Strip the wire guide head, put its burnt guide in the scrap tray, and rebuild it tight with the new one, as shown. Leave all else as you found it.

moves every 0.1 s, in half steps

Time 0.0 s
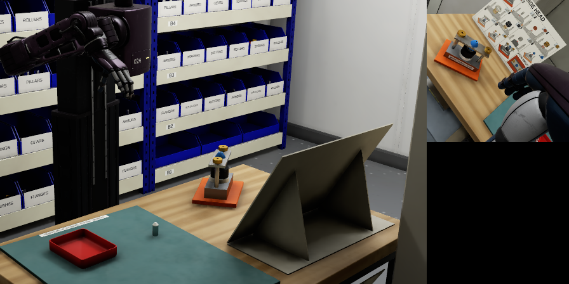C518 R438621720500600500589500455081t513490603i518589604m503590605r489590602l476588586e363608754

R501500503
hold
Ri501500500r500491501l500498501
Rm501500500r500464495l502480506
Ri502500500m502500500r502447473l505455497
Rr502457456l506449473
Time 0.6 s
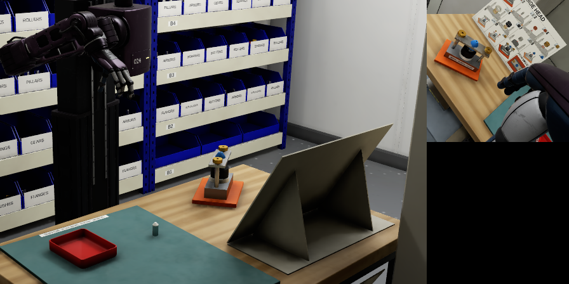C518 R438621720500600500589500455081t513490603i519589604m504590605r489552596l478565591e363608754

Rl503469461
Rl502490471
hold
Rr500501496l501500495
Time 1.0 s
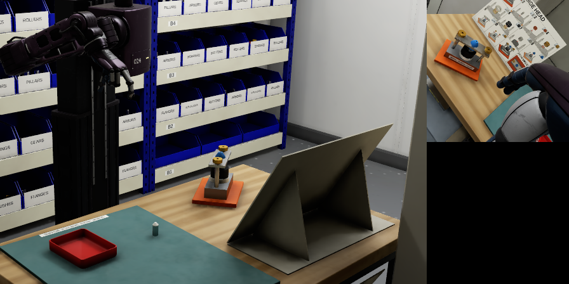C518 R437621720500600500589500455081t513489603i520589604m505590605r491533559l482532554e363608754

hold
R504500501
R506502502503500499500r500500499l500500499
R507504504
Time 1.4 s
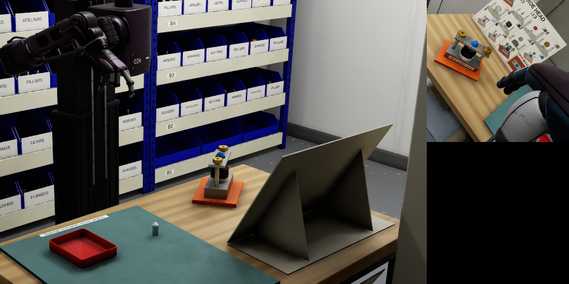C518 R438621720501600501589500455081t513489603i520589604m505590605r491534556l482533550e363608754

R507504504503502497500e504514499
R508506507506502496500e504520499
R512508508508500494500e504520499
R516510509508500494500e508514496
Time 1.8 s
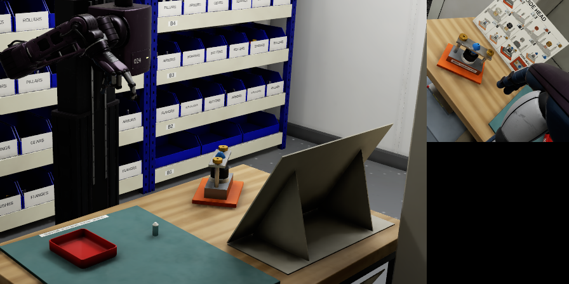C518 R439623721503600505589499454081t513489603i520589604m505590605r491533556l482533550e364611753

R518512510508500494500e508516496
R522512511509500492500e509522497
R523512514511500491500e514526496
R527512515513500492500e516530495
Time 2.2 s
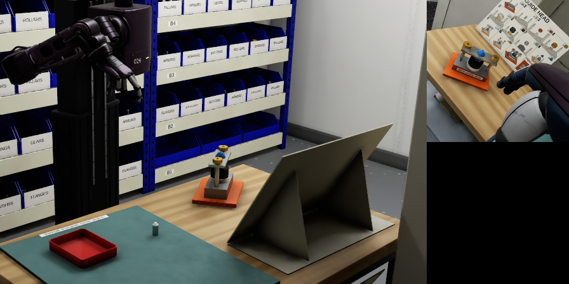C518 R443625723509599512589498454081t513489603i520589604m505590605r491533556l482533550e366615753

R532514517513500492500e520526492
R536512518514498490500e522528492
R539510523514496490500e524530491
R542508525514496490500e528530491
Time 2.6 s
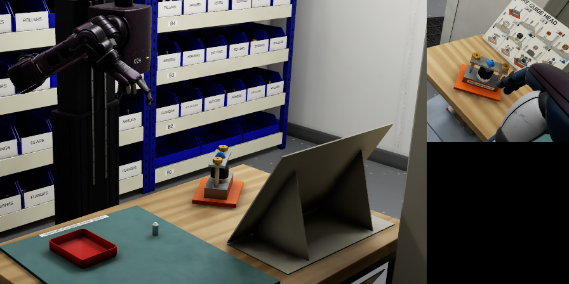C518 R450628727515596522589497455081t513489603i520589604m505590605r491533556l482533550e371620751

R547506528514494490500e531530489
R551504530516494491500e536528487
R554502533516492491500e540526486
R558496536516490491500e543522485
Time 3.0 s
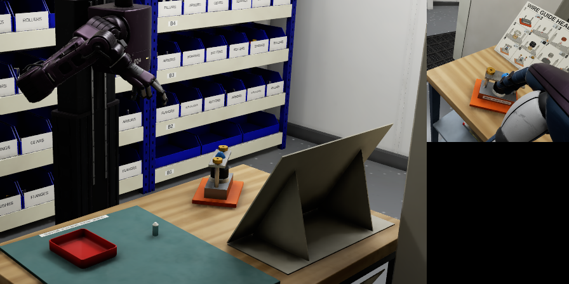C518 R461629734519592533591496459081t513489603i520589604m505590605r491533556l482533550e378626748

R560492541513490492500e548520482
R561488544513488492500e552518482
R561484546511486493500e554512482
R559480549510486495500e557506481
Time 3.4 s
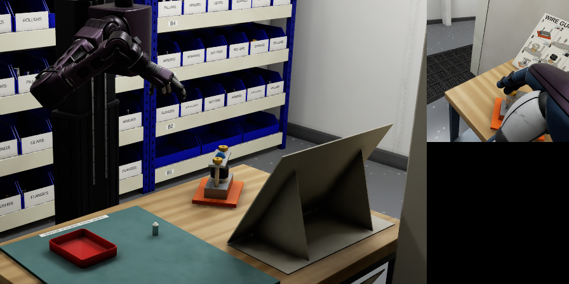C518 R473626743520588543594495467081t513489603i520589604m505590605r491533556l482533550e389628744

R559476551509486497500e559500480
R558474553508486496500e559496482
R556470554505486497500
R551468557503484499500
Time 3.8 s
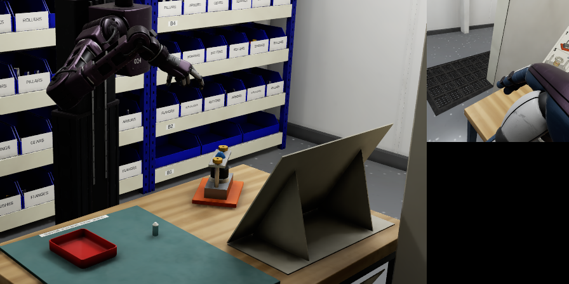C518 R485621754517585550597495476081t513489603i520589604m505590605r491533556l482533550e402626740

R546466558500484500500e559472482
R544466557497486501500e552464482
R537466552495488503500e547458484
R532468551494490504500e542452487
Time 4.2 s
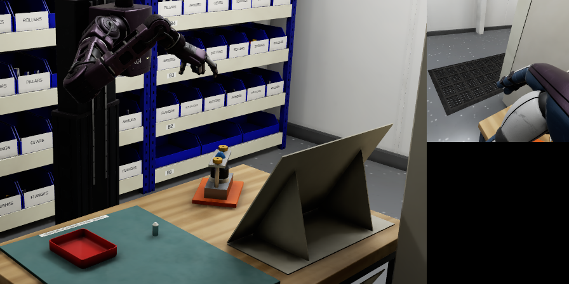C518 R493614765510586550599497487081t513489603i520589604m505590605r491533556l482533550e414620736

R528468549492492506500e540446488
R523468546489494507500e541440491
R518470540487496508500e534438492
R514472534485498508500e525430496
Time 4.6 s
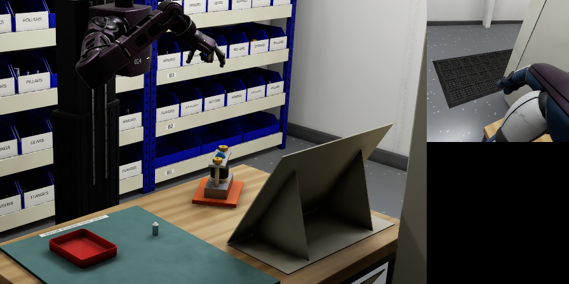C518 R498608774502590543600501492081t513489603i520589604m505590605r491533556l482533550e423608734

R509474528485500508500e518428497
R508476522485504508500
R503478516482506509500e509434503
R501478509482508509500e498424506
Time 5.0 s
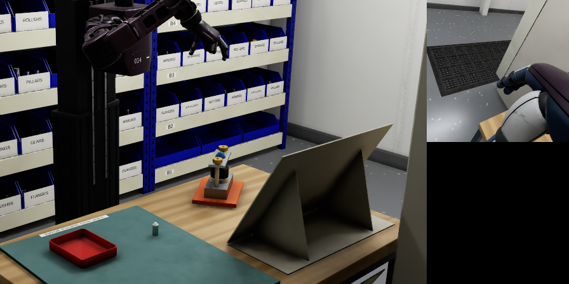C518 R499604778498595532599506489081t513489603i520589604m505590605r491533556l482533550e427593735

R497478501483510507500e491430508
R495478496484514505500e489438509
R492478493484516505500e485436512
R491478489484516505500e480436515
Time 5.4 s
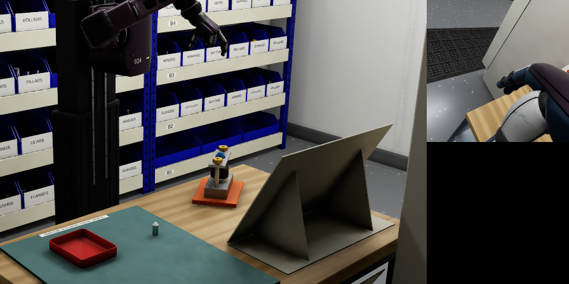C518 R498599776496598521597509479081t513489603i520589604m505590605r491533556l482533550e425579737

R490478486484516503500e480444516
R487478483486518504500e478450516
R485478480487520502500e473454516
R485478476487520500500e471456518
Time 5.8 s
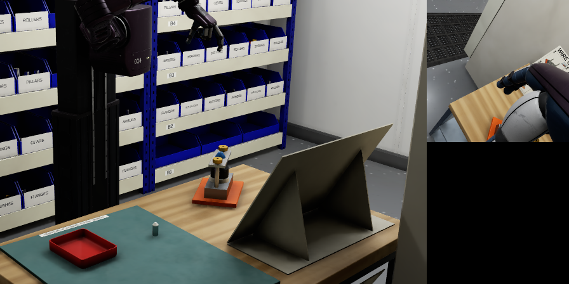C518 R496595772495599512594508466081t513489603i520589604m505590605r491533556l482533550e420568740

R485478476489518501500e471460518
R482478477491518501500e472466516
R482480479492518499500e472470516
R482482479492518499500e472474516
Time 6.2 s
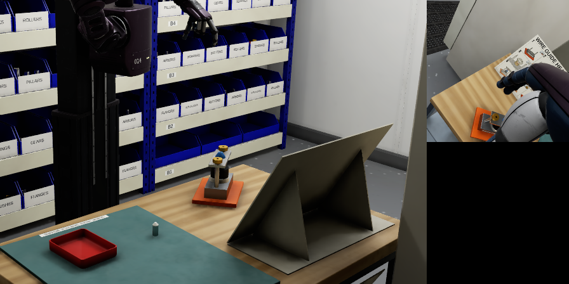C518 R492591766497600506588505453081t513489603i520589604m505590605r491533556l482533550e414560743

R484482480492516497500e474478515
R485484482494516498500e477482513
R484486484496514499500e477484511
R485488487496512499500e480486510
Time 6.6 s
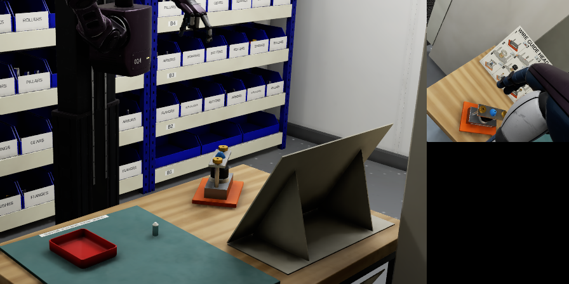C518 R489588762499600502582502443081t513489603i520589604m505590605r491533556l482533550e409556746

R489488488496510499500e482490509
R491490491496508499500e487492508
R494492494498506499500e490494505
R494496498498504499500e492496504
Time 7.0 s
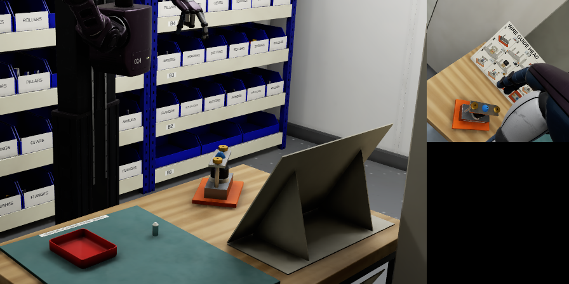C518 R487586759500600500579500438081t513489603i520589604m505590605r491533556l482533550e406554748

R498498499
hold
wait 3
R501500504
hold
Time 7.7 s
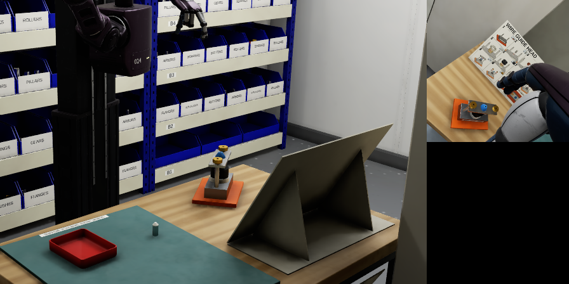C518 R486586759500600500578500438081t513489603i520589604m505590605r491533556l482533550e406554748

R501498504
R501498504
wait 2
R501500503 B501499500
B504492501
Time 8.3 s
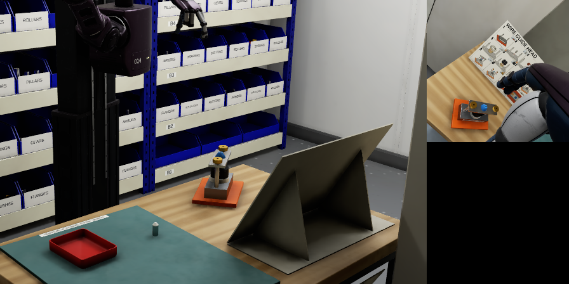C518 R486585759500600500578500438081t513489603i520589604m505590605r491533556l482533550e406554748

B510481503
B517469505
B523459506
B527451507
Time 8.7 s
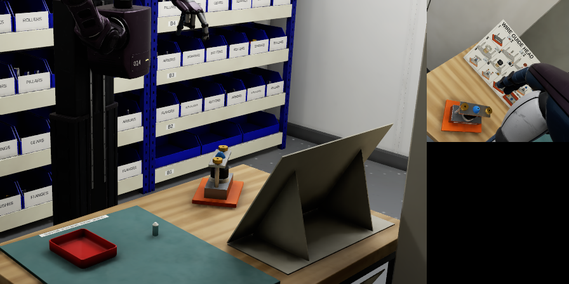C518 R488585748500600500579500439081t513489603i520589604m505590605r491533556l482533550e407554735

B529446508
B531444508
B530447508
B528450507
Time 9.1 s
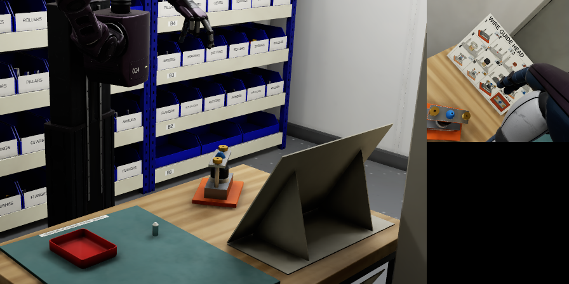C518 R491586722500600500580500441081t513489603i520589604m505590605r491533556l482533550e411554709

B523457506
B518466505
B512477504
B506489502
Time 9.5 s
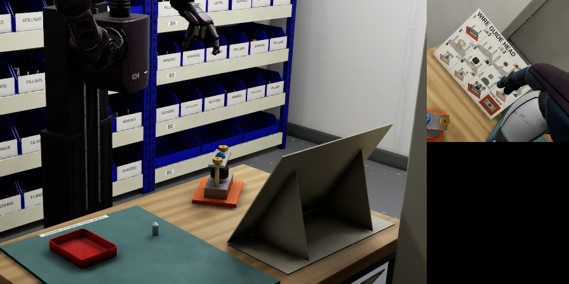C518 R494586706500600500581500442081t513489603i520589604m505590605r491533556l482533550e415553692

hold
hold
hold
hold
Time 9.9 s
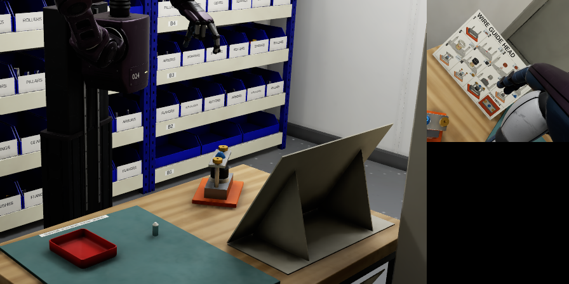C518 R494585707500600500581500442081t513489603i520589604m505590605r491533556l482533550e415554691

hold
hold
hold
hold
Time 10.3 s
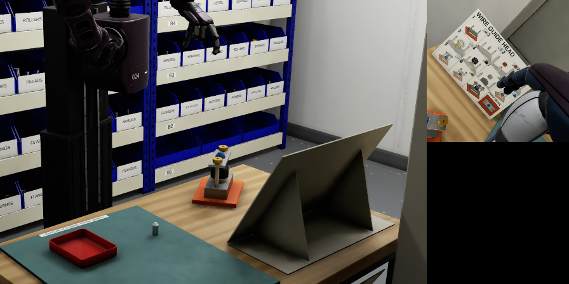C518 R494586706500600500581500442081t513489603i520589604m505590605r491533556l482533550e414554691

R499504502
R500512500e498516499
R501524503e498526499
R501534503e500538500
